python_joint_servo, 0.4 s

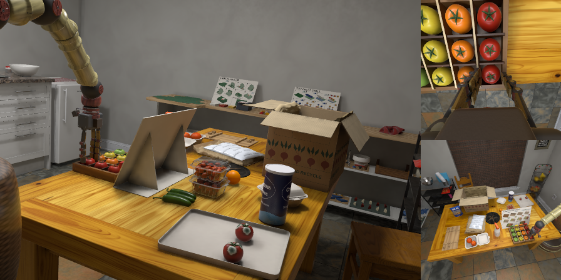R joints -29 41 29 65 0 45 103, 638 339 843, -1 -1 -100, -96 -28 1, 54. Torso joints 251. Base. Camera -201 -967 1302, 76 62 -22, 65 -76 11
arm.servo_j([-0.509, 0.713, 0.509, 1.134, -0.002, 0.790, 1.802])
arm.gripper.move(0.054)
torso.move(0.251)
base.move(0.000, 0.000, 0.000)

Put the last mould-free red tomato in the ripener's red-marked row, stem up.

arm.servo_j([-0.512, 0.641, 0.485, 1.162, -0.002, 0.858, 1.805])
